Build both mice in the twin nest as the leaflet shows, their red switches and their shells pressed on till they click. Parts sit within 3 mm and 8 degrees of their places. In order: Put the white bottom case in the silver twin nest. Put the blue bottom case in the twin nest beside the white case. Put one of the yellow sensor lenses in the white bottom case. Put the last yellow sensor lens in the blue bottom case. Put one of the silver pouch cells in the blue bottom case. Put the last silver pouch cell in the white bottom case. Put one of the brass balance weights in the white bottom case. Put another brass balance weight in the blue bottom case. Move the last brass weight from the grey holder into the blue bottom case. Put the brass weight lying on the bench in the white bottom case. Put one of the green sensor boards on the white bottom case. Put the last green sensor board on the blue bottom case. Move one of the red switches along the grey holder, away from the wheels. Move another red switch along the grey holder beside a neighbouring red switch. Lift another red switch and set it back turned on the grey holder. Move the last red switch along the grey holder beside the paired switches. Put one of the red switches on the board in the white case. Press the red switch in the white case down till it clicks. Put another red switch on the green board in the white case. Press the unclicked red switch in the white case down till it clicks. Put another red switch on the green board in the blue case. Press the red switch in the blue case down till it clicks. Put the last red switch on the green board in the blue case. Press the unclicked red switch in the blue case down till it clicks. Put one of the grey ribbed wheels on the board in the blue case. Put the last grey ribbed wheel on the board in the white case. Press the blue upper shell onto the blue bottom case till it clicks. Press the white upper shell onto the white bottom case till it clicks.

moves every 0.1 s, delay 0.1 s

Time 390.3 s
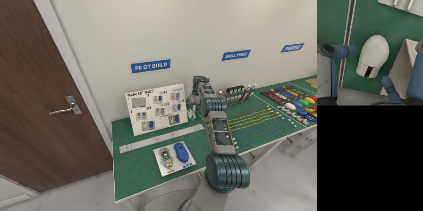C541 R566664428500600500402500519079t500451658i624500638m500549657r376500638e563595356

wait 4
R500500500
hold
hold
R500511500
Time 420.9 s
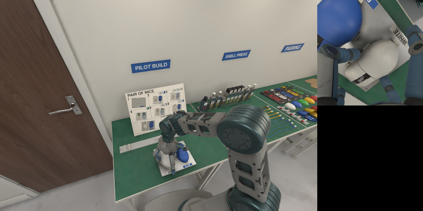C541 R510669334499600497406498467065t500459657i599500655m500543657r401500655e552560296

Ri514500490r484500489
Ri512500490m500499500r489500492
Ri510500492r493500494
Rr495500496
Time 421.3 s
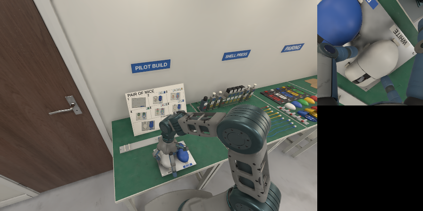C541 R510669334499600497406498467073t500454658i617500644m500546658r381500642e552560296

hold
Ri502500499
R500495500
R500485500
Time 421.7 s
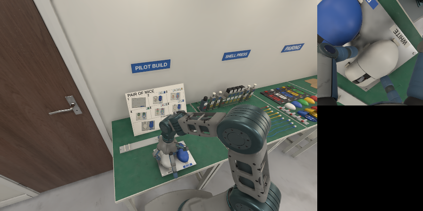C541 R510669334499600497406498467072t500454658i623500639m500545657r376500638e552560296

R501477501
R502473501
R507470502t500488500m500512500
R514468503501501499500t500481500m500519500
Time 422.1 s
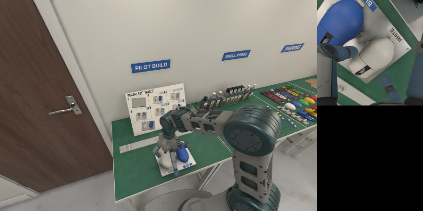C541 R511660335499600497406498467072t500454658i624500638m500545657r376500638e555558293

R521466505
R525463506501500499500
R527462507
R526464507501500499500m500502500
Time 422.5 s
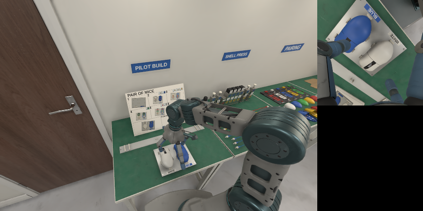C541 R519645336499600498405499468107t500436658i624500638m500563657r376500638e563554286

R521471506501500499500
R514479504501500499500
R508488502
R503495501
